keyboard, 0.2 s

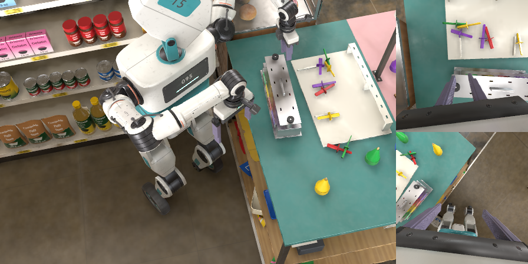R 42 1361 808, 0 100 0, -76 0 -64, 128. L 294 1575 1300, 8 100 1, 30 -2 -95, 38. Base. Camera 1728, -5 86 50, 100 6 0

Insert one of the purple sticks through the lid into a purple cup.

L> d48 f6 s19 i2 e3 l9
